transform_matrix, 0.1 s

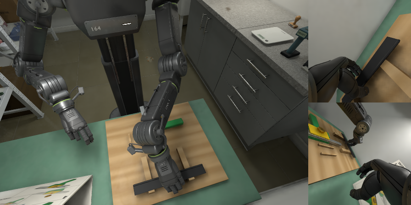R 442 -182 102, 32 -2 -95, 83 48 27, 38, tips 13 14 105, 20 65 106, 5 64 105, -8 33 55, -18 32 50. L 639 69 41, 0 30 -96, -100 0 0, 39, tips 13 -14 104, 18 -65 105, 4 -65 105, -11 -65 102, -23 -67 92. Base. Camera 744 -2 613, -59 15 -79, 27 96 -2
right matrix: -0.451 0.834 0.318 0.442 0.876 0.482 -0.022 -0.182 -0.172 0.269 -0.948 0.102; gripper: 0.038; thumb: 0.013 0.014 0.105; index: 0.020 0.065 0.106; middle: 0.005 0.064 0.105; ring: -0.008 0.033 0.055; little: -0.018 0.032 0.050
left matrix: 0.004 -1.000 -0.002 0.639 -0.955 -0.004 0.296 0.069 -0.296 0.000 -0.955 0.041; gripper: 0.039; thumb: 0.013 -0.014 0.104; index: 0.018 -0.065 0.105; middle: 0.004 -0.065 0.105; ring: -0.011 -0.065 0.102; little: -0.023 -0.067 0.092
base: 0.000 0.000 0.000

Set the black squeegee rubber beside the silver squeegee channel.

right thumb: 0.013 0.013 0.105
left matrix: 0.004 -1.000 -0.001 0.639 -0.955 -0.004 0.296 0.069 -0.296 0.000 -0.955 0.042; gripper: 0.031; thumb: 0.013 -0.018 0.104; index: 0.018 -0.061 0.105; middle: 0.004 -0.061 0.105; ring: -0.011 -0.061 0.102; little: -0.023 -0.062 0.092
